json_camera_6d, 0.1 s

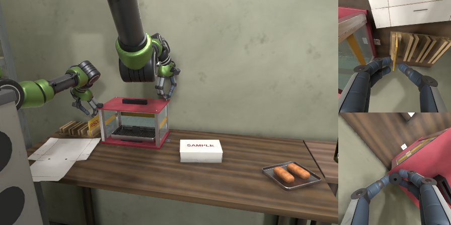R -12 -82 1140, 0 95 30, -72 21 -67, 17, tips 0 -18 146, 12 17 147, -12 16 146. L -364 0 1154, 12 72 68, -97 -6 23, 15, tips 0 17 145, 12 -15 147, -12 -15 147. Base. Camera 488, -2 -94 -33
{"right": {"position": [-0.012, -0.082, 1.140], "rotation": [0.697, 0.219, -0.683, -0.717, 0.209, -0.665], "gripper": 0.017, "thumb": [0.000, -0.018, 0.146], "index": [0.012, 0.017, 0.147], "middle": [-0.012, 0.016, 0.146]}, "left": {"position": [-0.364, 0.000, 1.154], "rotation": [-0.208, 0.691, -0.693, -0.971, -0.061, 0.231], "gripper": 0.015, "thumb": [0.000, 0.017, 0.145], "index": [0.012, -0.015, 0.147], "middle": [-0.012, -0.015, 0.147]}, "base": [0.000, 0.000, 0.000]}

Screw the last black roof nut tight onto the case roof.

{"right": {"position": [-0.011, -0.076, 1.143], "rotation": [0.697, 0.219, -0.683, -0.717, 0.208, -0.665], "gripper": 0.002, "thumb": [0.000, -0.006, 0.141], "index": [0.012, 0.005, 0.143], "middle": [-0.012, 0.007, 0.143]}, "left": {"position": [-0.363, 0.000, 1.154], "rotation": [-0.208, 0.690, -0.693, -0.971, -0.061, 0.231], "gripper": 0.015, "thumb": [0.000, 0.017, 0.145], "index": [0.012, -0.016, 0.147], "middle": [-0.012, -0.015, 0.147]}, "base": [0.000, 0.000, 0.000]}
